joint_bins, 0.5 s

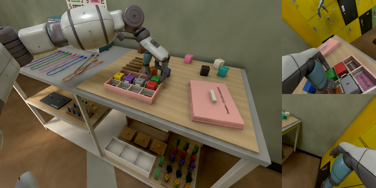R joints 43 98 18 109 93 -76 22, 635 -538 248, 0 0 -100, 100 0 0, 119, tips 21 -14 152, 30 130 154, 6 130 155. L joints 127 72 -83 104 120 -69 -48, 681 329 67, 1 -4 -100, -24 97 -4, 24, tips 21 -27 153, 22 -88 155, 9 -56 79. Torso joints 268. Base. Head 40 39. Camera 247 55 377, 59 50 -63, 64 -77 0

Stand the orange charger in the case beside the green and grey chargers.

128 128 128 128 128 128 128 255 128 128 128 128 128 128 128 128 128 135 132 133 132 116 133 163 66 128 131 128 127 125 127 127 129 138 128 128 128 128 128 128
